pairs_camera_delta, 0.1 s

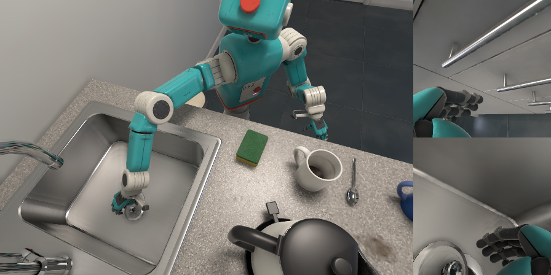R -253 228 688, 5 50 86, -88 43 -20, 44, tips 10 4 82, 14 58 83, 3 58 83, -8 59 80, -19 60 72. L 387 0 786, 6 50 87, -41 -78 48, 63, tips 10 8 81, 14 -69 82, 3 -70 83, -8 -70 80, -19 -69 68. Camera 740, -6 -50 -86

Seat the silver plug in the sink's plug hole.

R: position x=+4 y=+8 z=+11 rotation rx=+0.0 ry=+0.0 rz=-0.1 thumb thumb_x=+0 thumb_y=+0 thumb_z=+0 index index_x=+0 index_y=+1 index_z=+0 middle middle_x=+0 middle_y=+0 middle_z=+0 ring ring_x=+0 ring_y=+0 ring_z=+0 little little_x=+0 little_y=+1 little_z=+0 | L: position x=+0 y=+0 z=+0 rotation rx=-0.1 ry=+0.0 rz=+0.0
